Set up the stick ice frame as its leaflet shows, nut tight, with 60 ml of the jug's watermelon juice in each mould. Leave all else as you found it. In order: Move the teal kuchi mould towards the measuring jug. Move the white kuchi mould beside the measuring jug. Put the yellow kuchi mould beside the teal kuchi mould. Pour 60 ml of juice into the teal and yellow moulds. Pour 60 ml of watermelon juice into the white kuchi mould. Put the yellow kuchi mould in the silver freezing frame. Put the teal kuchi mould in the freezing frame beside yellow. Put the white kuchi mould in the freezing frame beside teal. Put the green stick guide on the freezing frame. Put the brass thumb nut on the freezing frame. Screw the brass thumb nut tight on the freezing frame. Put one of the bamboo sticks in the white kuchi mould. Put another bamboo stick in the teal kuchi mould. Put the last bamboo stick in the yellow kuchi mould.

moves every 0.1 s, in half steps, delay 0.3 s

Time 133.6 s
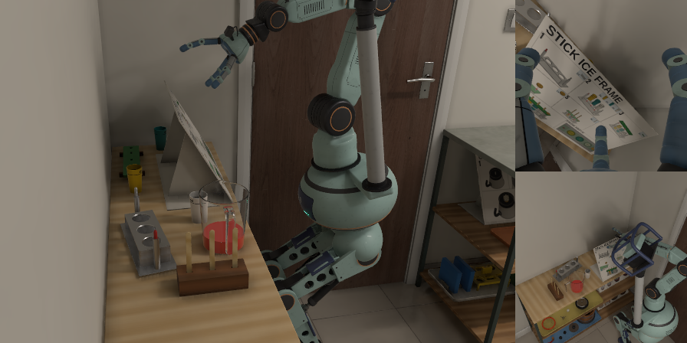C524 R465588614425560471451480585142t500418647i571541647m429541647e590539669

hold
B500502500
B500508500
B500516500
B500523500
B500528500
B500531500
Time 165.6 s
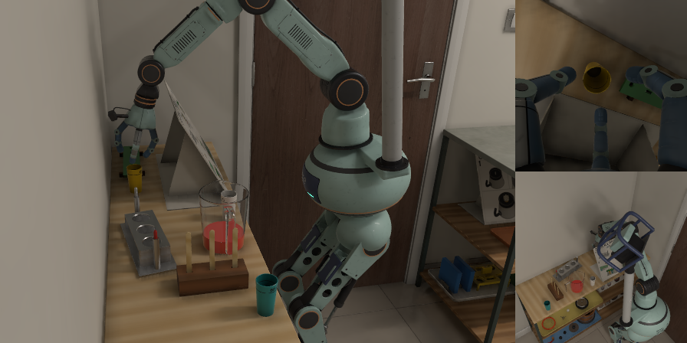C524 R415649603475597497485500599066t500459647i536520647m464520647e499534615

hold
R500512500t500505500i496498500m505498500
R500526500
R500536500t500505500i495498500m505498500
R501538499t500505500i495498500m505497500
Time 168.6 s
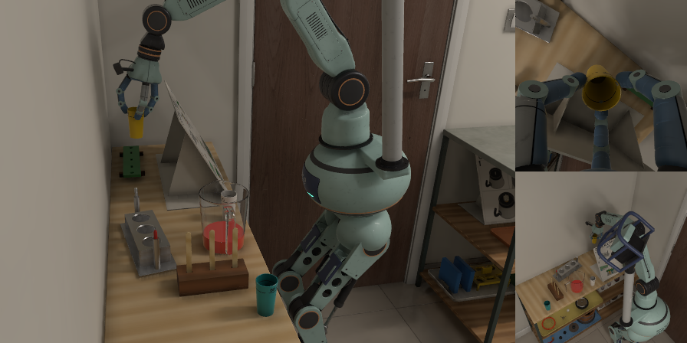C524 R424609586476597491462499593039t500473646i525514646m477514646e519519613

R555500404500486500500
R555500404500486500500
R555500404499488499500
R553500405499488499500
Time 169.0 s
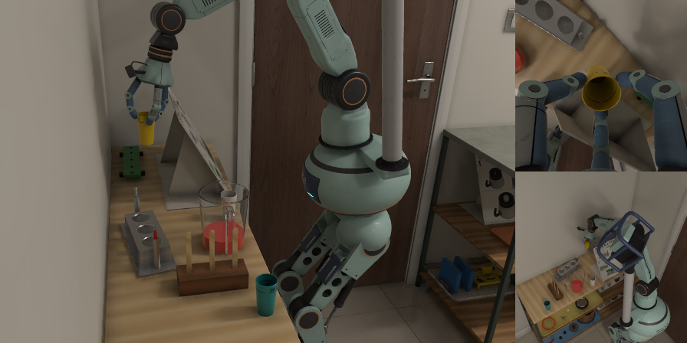C524 R435608565478597489453499588039t500473646i525514646m477514646e524517608

R553500405499486499500m511493495
R553500405499486499500
R553500405499486499500
R555500407499486499500
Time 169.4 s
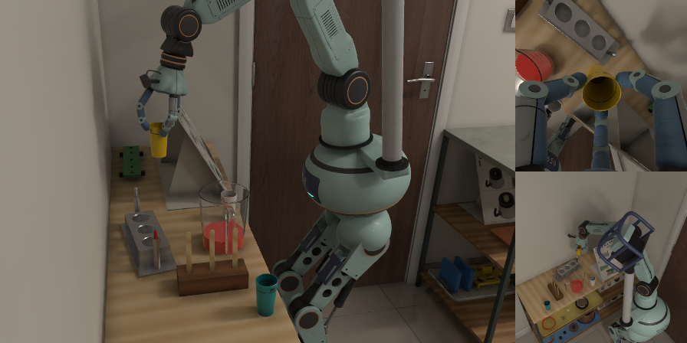C524 R448608542479597487444499583039t500473646i525514646m477514646e526518601

R555500407499488501500
R553500405499488501500
R553500405499486499500
R555500404499486499500
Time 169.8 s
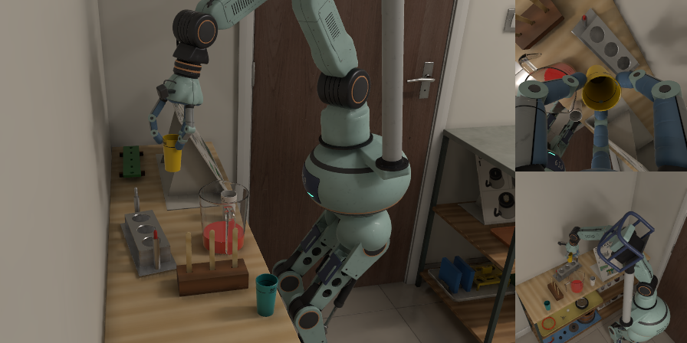C524 R459608524481597485437499577039t500473646i524514646m477513646e527520593

R555500407499486499500
R555500407499486499500
R552502407499488501500
R552508407499486501500
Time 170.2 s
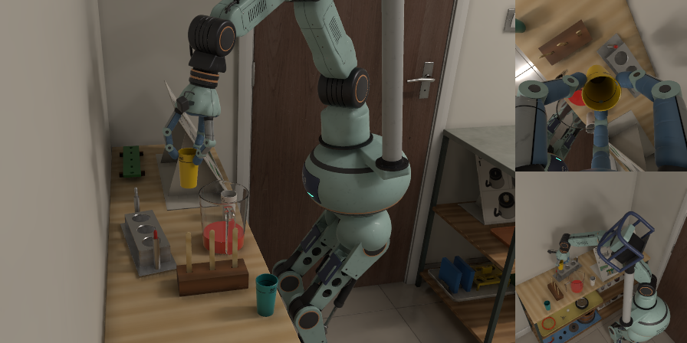C524 R470608503482597483429499571039t500472646i524514646m477513646e528525582

R553516408499486499500
R547538416499484499500
R540564429499484501500
R527586450499484501500
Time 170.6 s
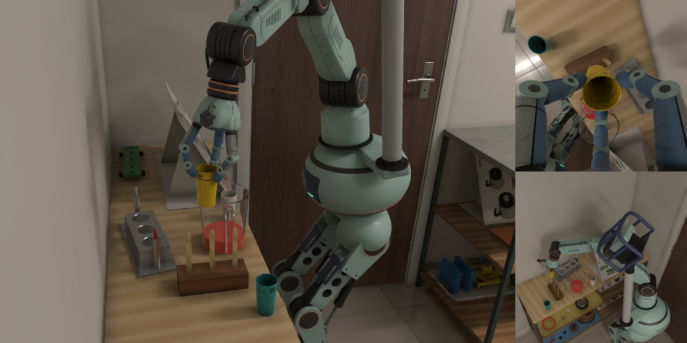C524 R481609483484597481423499563039t500472646i524514646m477513646e530534569

R518598467497486500500
R510604479499486499500
R507606485500486500500
R506600486499488501500
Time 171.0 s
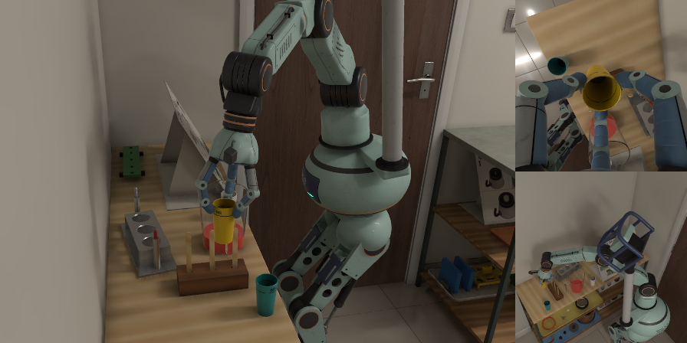C524 R489627468486597479415499553039t500472646i524514646m477513646e530544559

R507590487499490501500
R506568492500492500500
R503544494499494499500
R500522497
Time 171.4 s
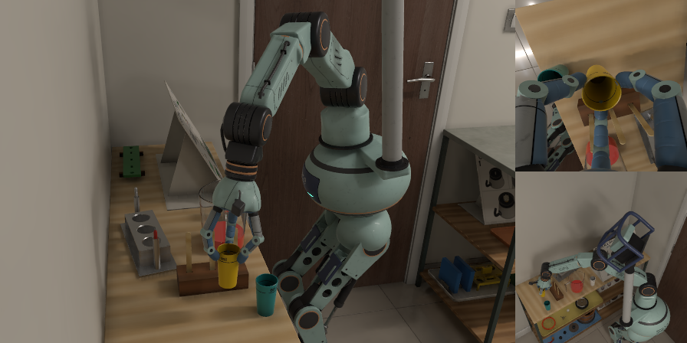C524 R491648465488597478411499545039t500472646i524514646m477513646e528554553

hold
hold
hold
hold
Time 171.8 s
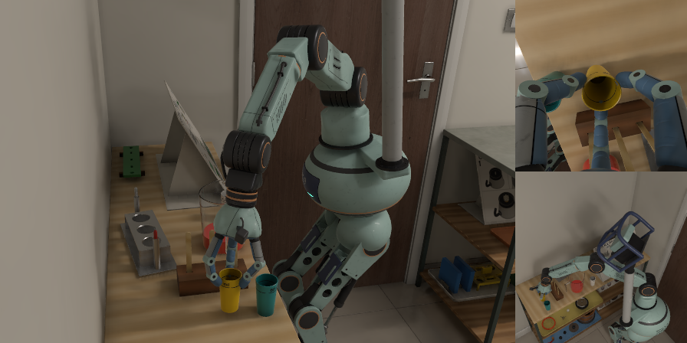C524 R491654464489597478410500543039t500472646i524514646m477513646e527557552

R500512500503500500500
R500524500507500499500
R501528499
R500524497
R500514500
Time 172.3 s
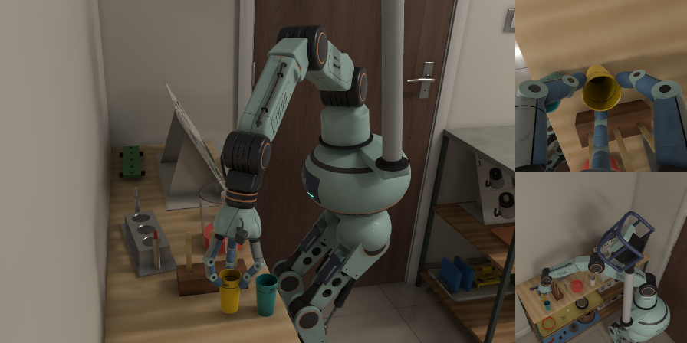C524 R491657464490597480410499543039t500472646i524514646m477513646e527560551

hold
hold
hold
hold
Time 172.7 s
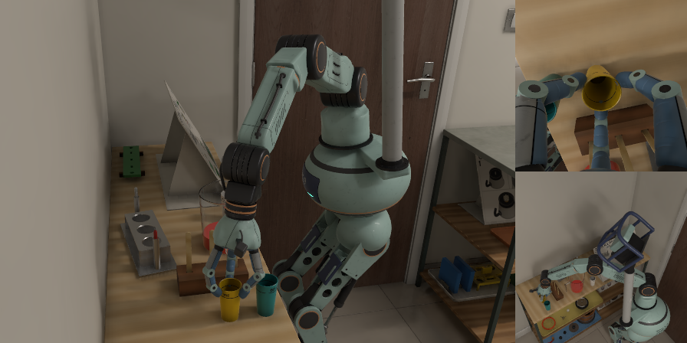C524 R491660464490598480410499543039t500472646i525514646m477513646e527562550

R500502500
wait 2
Rt500504499i495497499m505496498
Rt500501500i499500500m500500501
Rt500498500i502501500m498501500
Rt500496500i503502500m497502500
Rt500490500i508505500m490506500
Rt500491500i508505500m491505500
R500500500i505503500
hold
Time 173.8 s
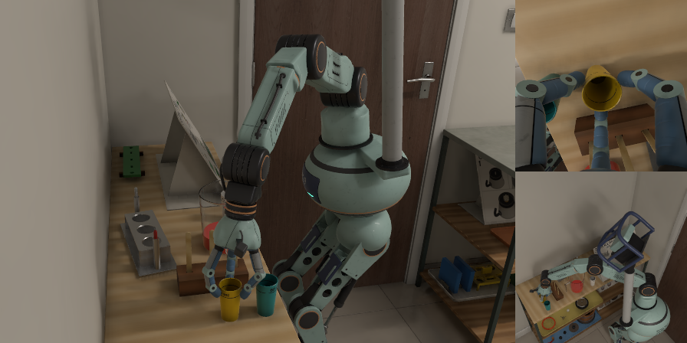C524 R492660464490598481410499543054t500465646i530517647m470517647e527562550

hold
hold
R500492500
R500480500
R500464500
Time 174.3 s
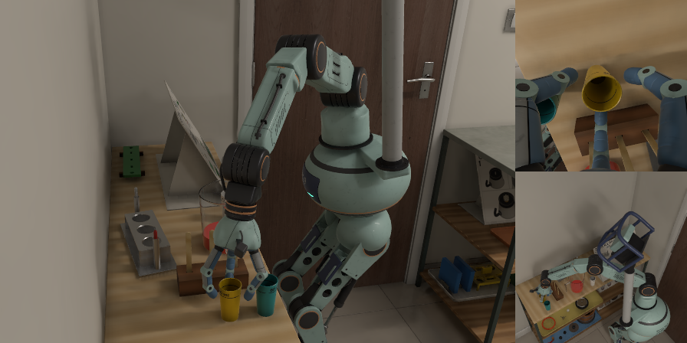C524 R492660464490598481410499543062t500461646i533519646m466519647e527562550

R500450500
R500450500
R500460500
R500476500
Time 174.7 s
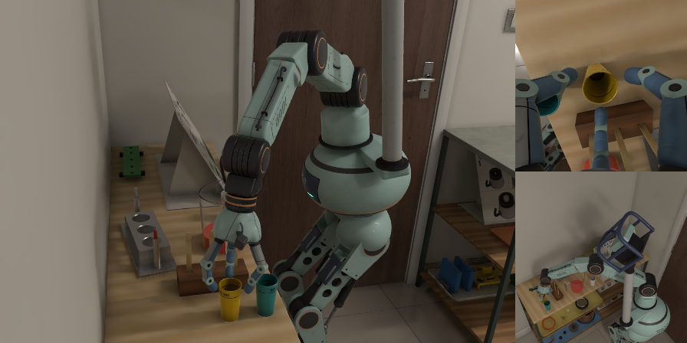C524 R491653464490598480410499543062t500461646i533519646m466519647e528558551

R500490500
hold
hold
R500482500503496500500t500494500i506503500m495503500
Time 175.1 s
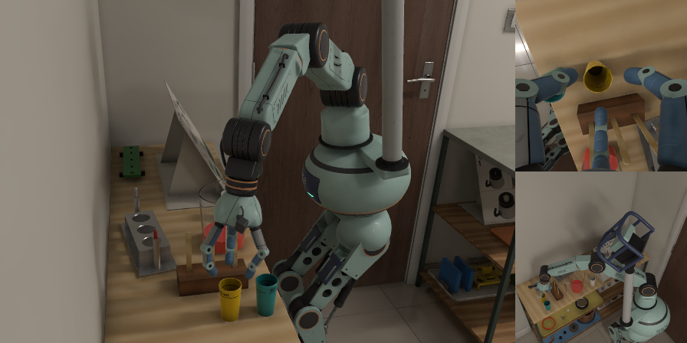C524 R492647464490598481410499543062t500461646i533519646m466519647e528556552

R500462503504490499500t500482500i516509500m484509500
R498442513506484500500t500472500i525515500m475515500
R496430528507478499500t500469501i529517500m471517500
R493434554508472500500t500477500
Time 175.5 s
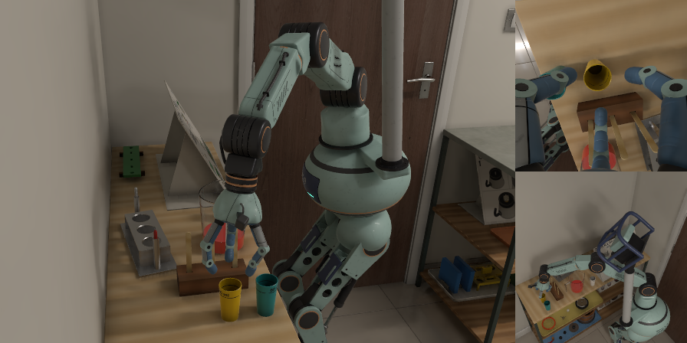C524 R492642465491598482408499538084t500449647i543524647m457525647e528555553

R490448576510470499500t500489500
R489470590510472499500t500496499
R488488597510474499500
R487498603510476499500
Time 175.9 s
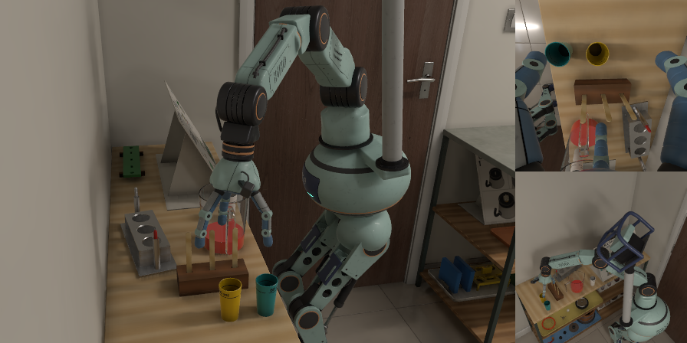C524 R490629477495599486402497518141t500422647i568539647m432539647e528544561

R487502603510476499500
R489502602510476499500
R488502600510476499500
R486502601510476499500
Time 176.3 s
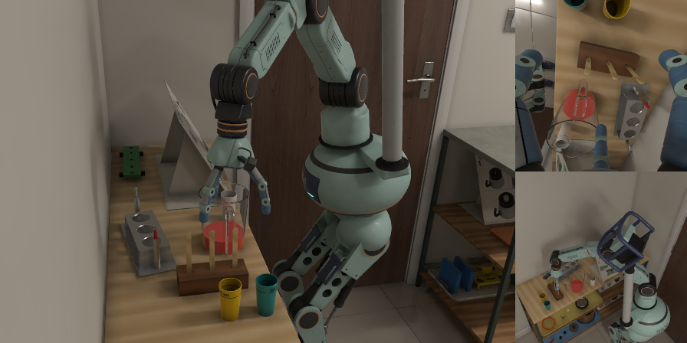C524 R488628497497600491400497502142t500421646i568539647m432539647e527532573

R489504602510476499500
R489508593507478499500
R489516579507480499500
R493522554507484499500
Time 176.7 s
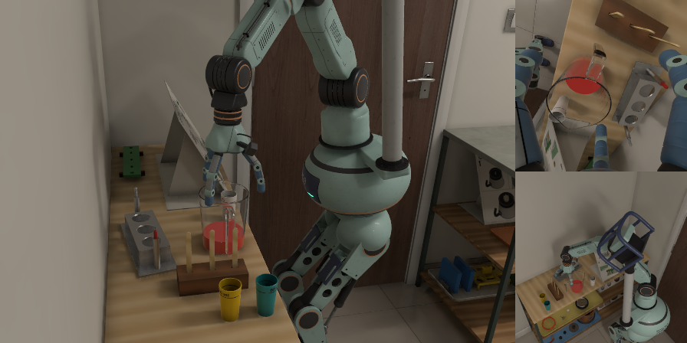C524 R486629521499600497402498481142t500421646i568539647m432539647e528524585

R496524528506488500500
R498516510
R500506503503498500500
hold
